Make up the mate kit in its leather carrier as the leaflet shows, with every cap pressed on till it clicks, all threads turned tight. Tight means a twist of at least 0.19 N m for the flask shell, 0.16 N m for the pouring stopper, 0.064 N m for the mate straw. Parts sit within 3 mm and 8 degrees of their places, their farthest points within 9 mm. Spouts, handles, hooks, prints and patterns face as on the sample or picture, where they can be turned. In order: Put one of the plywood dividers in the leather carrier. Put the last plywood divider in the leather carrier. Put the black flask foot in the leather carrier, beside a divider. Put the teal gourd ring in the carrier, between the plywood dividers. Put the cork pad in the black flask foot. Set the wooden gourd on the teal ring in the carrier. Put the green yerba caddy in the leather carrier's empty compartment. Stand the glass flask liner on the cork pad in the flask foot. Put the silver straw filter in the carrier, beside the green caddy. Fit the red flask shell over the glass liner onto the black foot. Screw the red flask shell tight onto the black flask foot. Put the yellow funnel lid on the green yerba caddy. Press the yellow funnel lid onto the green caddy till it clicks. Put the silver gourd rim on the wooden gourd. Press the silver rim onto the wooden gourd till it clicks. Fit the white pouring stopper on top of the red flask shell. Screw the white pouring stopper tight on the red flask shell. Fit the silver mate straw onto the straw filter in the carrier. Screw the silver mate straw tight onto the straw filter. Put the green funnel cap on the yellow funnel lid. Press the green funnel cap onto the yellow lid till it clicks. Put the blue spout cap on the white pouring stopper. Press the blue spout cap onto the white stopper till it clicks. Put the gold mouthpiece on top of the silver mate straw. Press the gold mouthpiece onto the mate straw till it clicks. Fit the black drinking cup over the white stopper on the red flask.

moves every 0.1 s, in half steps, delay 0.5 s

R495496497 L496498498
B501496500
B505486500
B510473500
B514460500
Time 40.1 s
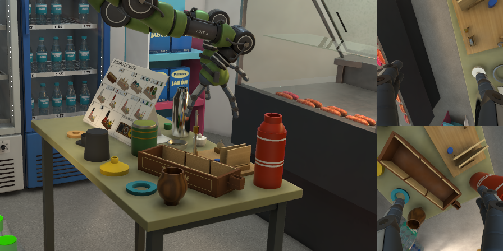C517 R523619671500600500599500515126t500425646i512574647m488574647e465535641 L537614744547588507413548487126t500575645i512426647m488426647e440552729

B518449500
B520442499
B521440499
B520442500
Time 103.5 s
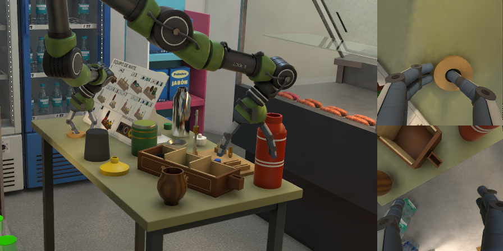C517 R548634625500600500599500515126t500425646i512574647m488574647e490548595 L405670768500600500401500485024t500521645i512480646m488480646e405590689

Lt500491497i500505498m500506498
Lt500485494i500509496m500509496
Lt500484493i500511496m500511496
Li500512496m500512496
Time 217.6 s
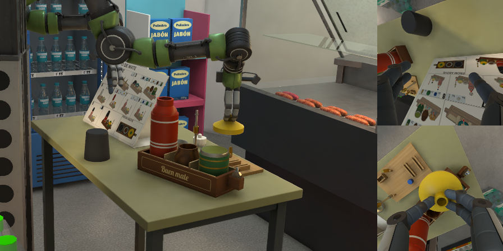C517 R536619665500600499510499401015t500484644i512516645m488516645e450569652 L435624762515591460467543584104t500561645i512440647m488440647e346561755

hold
hold
hold
hold
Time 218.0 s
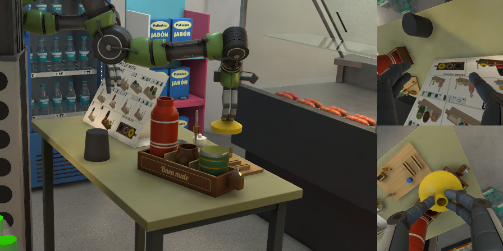C517 R535619664501600500510500401015t500484644i512516645m488516645e451568651 L434623761516591461468542585104t500561645i512440647m488440647e346561754

hold
Ri500488495
R496502498
R488506492
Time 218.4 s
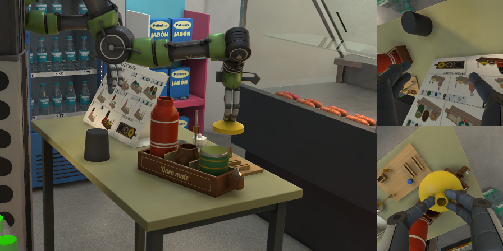C517 R536619665500600500510500401015t500484644i512516645m488516645e451568652 L435623762515591461467542585104t500561645i512440647m488440647e347561754

R477520479
R466534470
R461544462
R461544462
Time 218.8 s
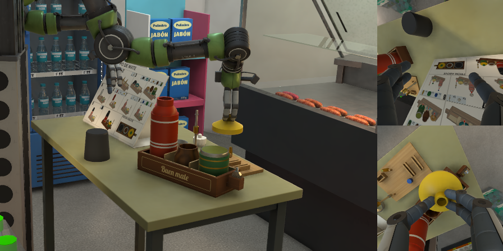C517 R535619664500600500510500401015t500484644i512516645m488516645e451568651 L435623761515591461468542585104t500561645i512440647m488440647e347561754

R467538468
R477532479499500502500
R486522488
hold
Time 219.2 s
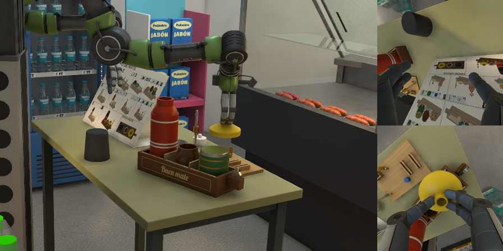C517 R533622662500600500510500401015t500484644i512516645m488516645e448569651 L435623761515591461468542585104t500561645i512440647m488440647e346561754

hold
hold
R496500503498500499500
R496504503
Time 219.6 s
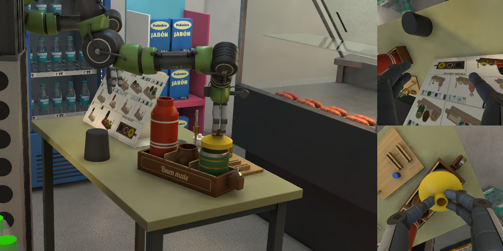C517 R527629656500600500510500401015t500484644i512516645m488516645e443571650 L435623761515591461468542585104t500561645i512440647m488440647e347561754

R496508503496500500500
R497510501
R497512501
R497512501
R497512501
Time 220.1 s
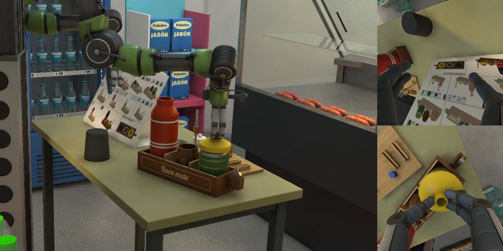C517 R527631655500600499510499401015t500484644i512516645m488516645e443571650 L435623761515591461468542585104t500561645i512440647m488440647e347561754

R498510499
R498506499
hold
hold
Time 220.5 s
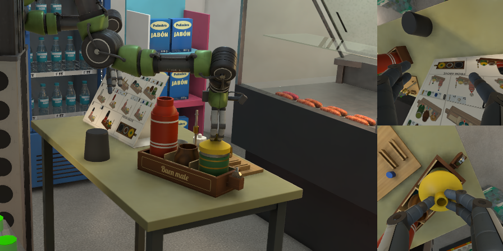C517 R526633656500600497510498401015t500484644i512516645m488516645e443571650 L435623761515591461468542585104t500561645i512440647m488440647e347561754

Rt500506498i500494498m500496499
Rt500499500i500499500m500499500
Rt500498500i500501500m500502500
R497502501t500498500i500503500m500503500
